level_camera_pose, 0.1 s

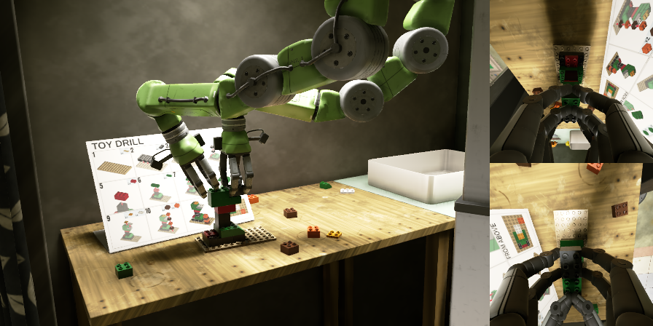R -33 286 1097, -1 100 1, 35 1 -94, 25, tips 18 -21 145, 18 20 145, -18 21 145, -18 -20 145. L -102 279 1072, 41 90 16, -36 -1 93, 0, tips 18 7 146, 18 -6 146, -18 -5 145, -18 6 144. Base. Camera 427, -1 20 98, 100 4 0
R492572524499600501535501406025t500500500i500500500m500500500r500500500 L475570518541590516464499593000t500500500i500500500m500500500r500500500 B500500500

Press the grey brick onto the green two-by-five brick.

R492574524500600501535501406010t500521490i500468484m500467484r500533484 L475573518541590516464500593000t500497499i500503499m500503500r500499500
